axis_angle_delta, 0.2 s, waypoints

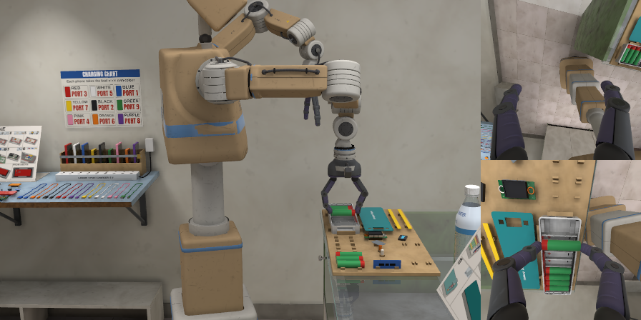R 371 -204 71, -1 0 -100, -97 24 1, 60, tips 0 -38 146, 0 38 146. L 396 219 267, 0 0 -100, 0 -100 0, 126, tips 0 75 146, 0 -74 147. Base. Camera -162 -1765 580, 15 97 -22, 99 -16 -3

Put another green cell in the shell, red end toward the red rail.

right position: 1.3 4.8 -0.3; rotation: 0.66 -0.74 0.13 0.3; gripper: 4.5; thumb: 0.0 1.1 -0.2; index: 0.0 -1.7 -0.3
left position: 0.0 0.1 0.0; rotation: -0.99 0.06 0.11 0.1
base: 0.0 0.0 0.0
